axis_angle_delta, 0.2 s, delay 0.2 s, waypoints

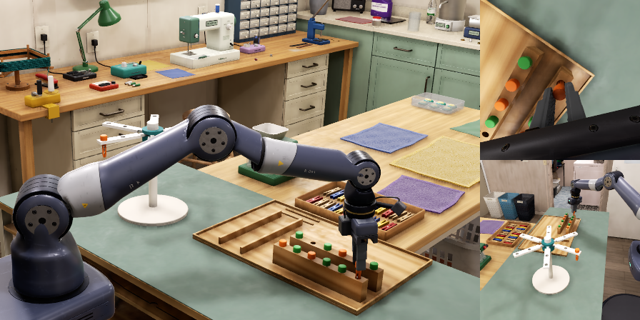R 589 -423 98, 7 -5 -100, -65 -76 -1, 17. Base. Camera -689 -1161 869, 71 61 -35, 66 -75 4

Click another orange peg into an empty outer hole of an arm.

position: -1.3 0.9 11.7; rotation: 0.01 0.03 1.00 5.4; gripper: 1.3
base: 0.0 0.0 0.0
